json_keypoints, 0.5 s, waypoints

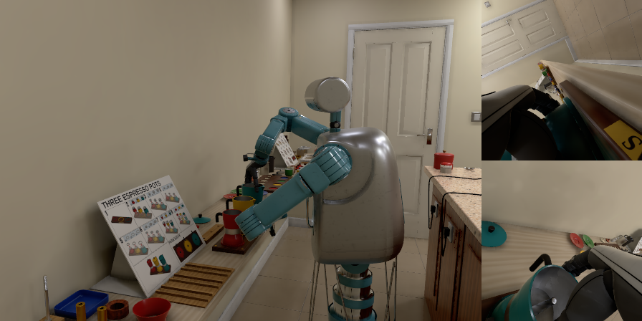R 441 -189 174, 0 0 -100, 58 -81 0, 91, tips 15 -7 124, 24 100 126, 7 98 126. L 432 -186 46, 89 -29 -34, 31 95 0, 86, tips 14 4 124, 24 -98 125, 6 -96 126. Base. Camera -18 1403 551, 30 -94 -16, -95 -31 0
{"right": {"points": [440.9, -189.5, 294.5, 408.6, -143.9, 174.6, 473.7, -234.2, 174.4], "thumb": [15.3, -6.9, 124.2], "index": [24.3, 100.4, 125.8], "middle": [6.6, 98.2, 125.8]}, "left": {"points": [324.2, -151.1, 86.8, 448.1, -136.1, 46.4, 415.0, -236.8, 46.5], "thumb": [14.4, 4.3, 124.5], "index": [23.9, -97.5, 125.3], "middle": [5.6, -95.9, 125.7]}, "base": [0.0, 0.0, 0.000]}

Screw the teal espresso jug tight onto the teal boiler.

{"right": {"points": [440.5, -191.2, 318.6, 386.1, -169.2, 198.9, 494.3, -211.2, 198.3], "thumb": [15.7, -11.8, 123.0], "index": [24.3, 104.5, 124.7], "middle": [6.6, 105.5, 125.9]}, "left": {"points": [325.0, -151.7, 86.1, 446.6, -143.5, 45.7, 418.2, -230.3, 45.9], "thumb": [18.3, -37.8, 122.5], "index": [22.1, -73.8, 126.3], "middle": [5.8, -75.9, 124.2]}, "base": [-0.1, 0.0, 0.000]}
